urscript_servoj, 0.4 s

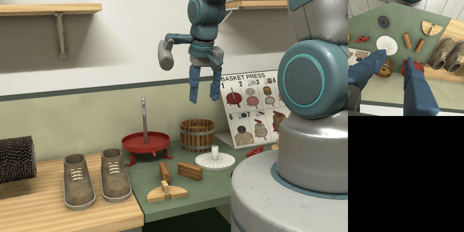R joints -10 11 129 0 24 11, 478 75 265, 26 4 -96, 2 100 5, 48. Torso joints 333. Base. Camera -412 389 470, 93 -26 -26, -28 -96 -4
servoj([-0.1660, 0.1955, 2.2595, 0.0006, 0.4142, 0.1919])
rq_move(120)
set_torso([0.333])
set_base([0.000, 0.000, 0.0000])

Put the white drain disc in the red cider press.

servoj([-0.0595, 0.4293, 2.4027, -0.0087, -0.2346, 0.0693])
